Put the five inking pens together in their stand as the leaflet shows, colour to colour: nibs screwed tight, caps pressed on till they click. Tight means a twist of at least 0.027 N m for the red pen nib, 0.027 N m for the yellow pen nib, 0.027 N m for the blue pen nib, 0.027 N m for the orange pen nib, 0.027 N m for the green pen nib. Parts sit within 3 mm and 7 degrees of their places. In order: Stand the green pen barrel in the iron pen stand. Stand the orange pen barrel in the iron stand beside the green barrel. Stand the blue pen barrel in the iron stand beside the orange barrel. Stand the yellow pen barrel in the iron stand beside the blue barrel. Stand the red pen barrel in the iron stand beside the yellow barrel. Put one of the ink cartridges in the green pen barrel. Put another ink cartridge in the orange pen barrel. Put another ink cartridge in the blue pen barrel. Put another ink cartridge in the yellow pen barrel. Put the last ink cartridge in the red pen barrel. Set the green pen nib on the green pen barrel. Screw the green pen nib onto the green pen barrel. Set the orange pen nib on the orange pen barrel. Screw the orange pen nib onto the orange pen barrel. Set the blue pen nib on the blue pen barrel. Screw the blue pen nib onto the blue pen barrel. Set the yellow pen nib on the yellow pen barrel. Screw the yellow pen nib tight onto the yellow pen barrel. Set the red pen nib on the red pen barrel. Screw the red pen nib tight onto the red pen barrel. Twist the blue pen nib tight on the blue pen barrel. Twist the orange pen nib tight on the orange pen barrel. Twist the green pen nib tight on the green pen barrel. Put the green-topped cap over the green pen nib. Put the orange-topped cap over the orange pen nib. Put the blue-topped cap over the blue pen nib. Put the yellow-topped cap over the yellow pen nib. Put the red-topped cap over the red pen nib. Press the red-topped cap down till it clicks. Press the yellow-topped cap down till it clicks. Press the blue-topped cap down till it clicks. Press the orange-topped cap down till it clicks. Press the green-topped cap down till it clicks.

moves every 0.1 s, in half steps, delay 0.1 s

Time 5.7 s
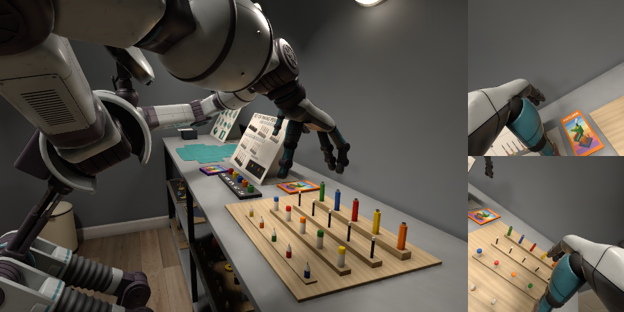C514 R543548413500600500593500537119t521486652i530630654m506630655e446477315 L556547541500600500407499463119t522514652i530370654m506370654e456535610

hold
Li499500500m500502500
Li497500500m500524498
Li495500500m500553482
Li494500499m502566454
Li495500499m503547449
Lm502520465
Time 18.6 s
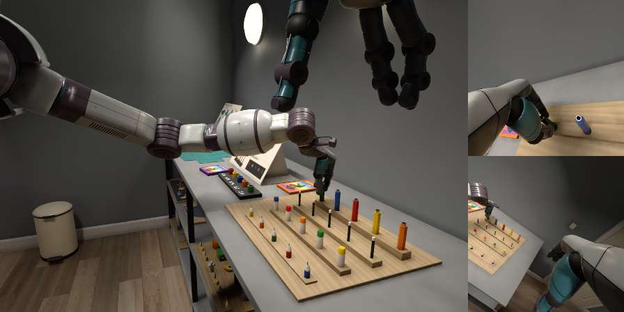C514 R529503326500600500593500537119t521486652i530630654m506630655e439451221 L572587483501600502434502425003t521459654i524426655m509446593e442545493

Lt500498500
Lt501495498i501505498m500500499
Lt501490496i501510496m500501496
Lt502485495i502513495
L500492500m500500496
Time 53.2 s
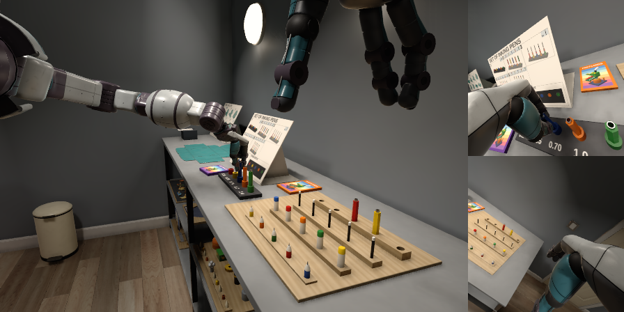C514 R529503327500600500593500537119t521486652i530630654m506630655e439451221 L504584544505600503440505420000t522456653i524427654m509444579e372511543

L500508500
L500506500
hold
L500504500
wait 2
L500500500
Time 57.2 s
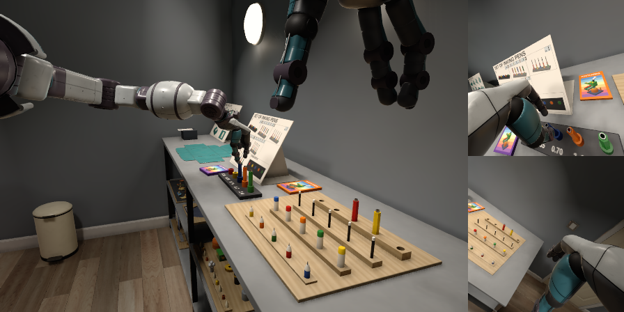C514 R528503327500600500593500537119t521486652i530630654m506630655e439451221 L508571538505600503440505420015t521467653i523416655m509446593e376509543

L573488407e592510480
L573490405e594514474
L570496402500502502500e595516470
L569494404e595514467
L571496405500504500500e594512462
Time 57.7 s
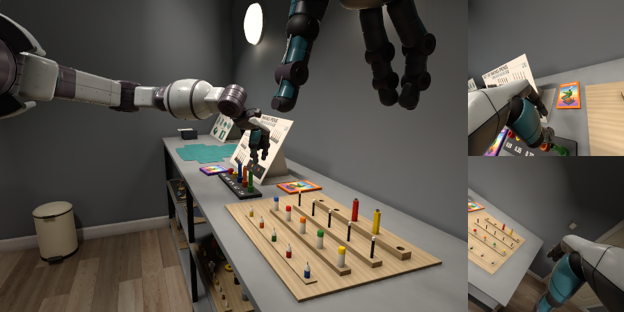C514 R529503326500600500593500537119t521486652i530630654m506630655e439451221 L526569514504600503439504421015t522467653i523416655m509446593e400512537

L571498405e594512458
L572498403500502500500e593510452
L571500405500502502500e594510448
L571496405e592506444
L569502404e589508439
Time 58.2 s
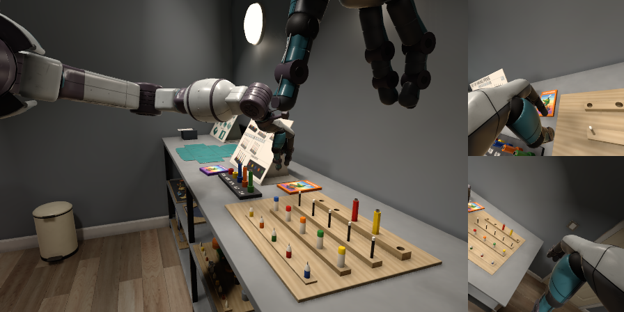C514 R528503326499600500593501537119t521486652i530630654m506630655e439451221 L544568490503600502437503422015t522467653i523416655m509446593e423514525

L572500403500502500500e586506435
L571498405e584504431
L571502405500504500500e583504426
L571500405e579502422
L572502403500502500500e576500417
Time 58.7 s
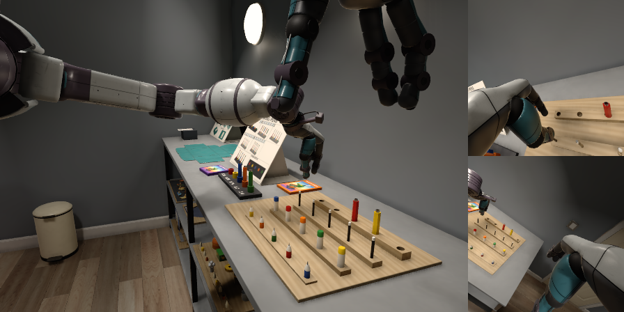C514 R529503327500600500593500537119t521486652i530630654m506630655e439451221 L562568466502600502435503424015t522467653i523416655m509446593e445515507

L569502404500502500500e572498413
L569504404e569498408
L571504405500502500500e566498404
L569508404e562498397
L569508408500502500500e556496397
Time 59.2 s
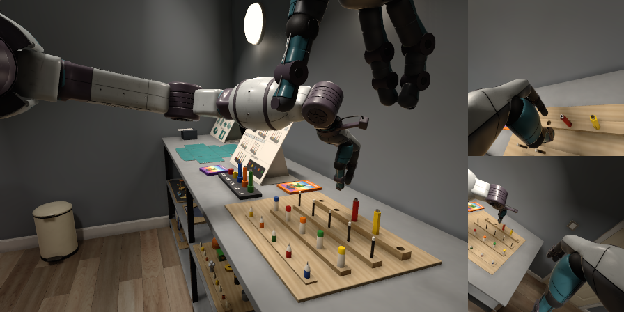C514 R528503327499600500593501537119t521486652i530630654m506630655e439451221 L579570442501600502434501425015t522467653i523416655m509446593e463515482

L561508420e545496405
L549514434e535500418
L532514456e520500444
L520512474
L510512489
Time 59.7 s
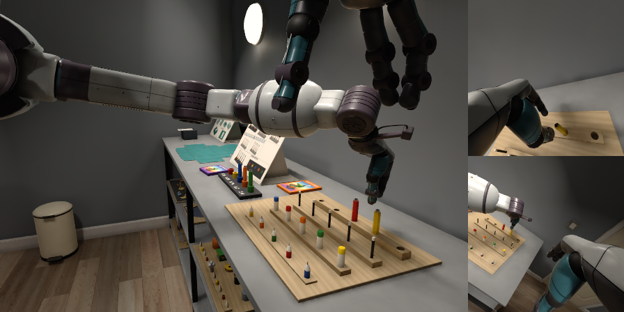C514 R529503326500600500593500537119t521486652i530630654m506630655e439451221 L591572427501600502434502425015t522467653i523416655m509446593e471514464

L505510497
L502506500
hold
hold
L500498500
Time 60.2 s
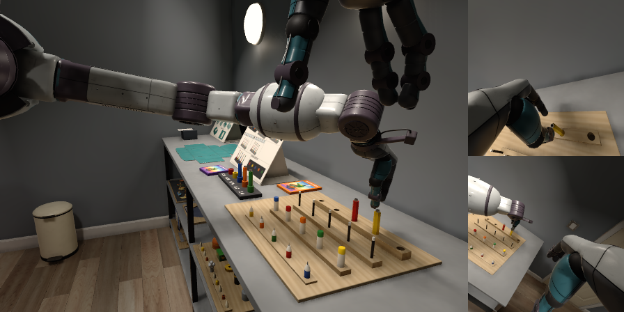C514 R529503326500600500593500537119t521486652i530630654m506630655e439451221 L591574426501600502434502425015t522467653i523416655m509446593e471514462

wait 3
L500512502498502500500
L500528502498504500500
L500548502
L500556500
L500554500
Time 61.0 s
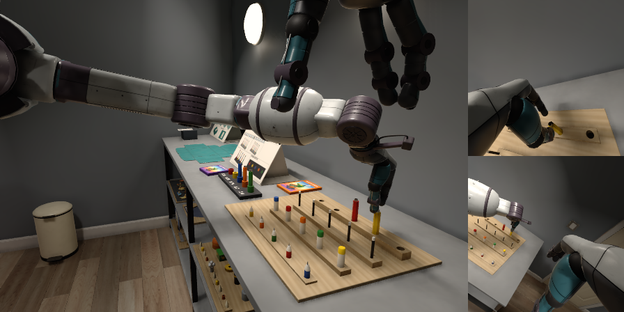C514 R528503327500600500593500537119t521486652i530630654m506630655e439451221 L591580426501600501433501426015t522467653i523416655m509446593e470519462

L500540498
L500520500
L498508500
hold
hold
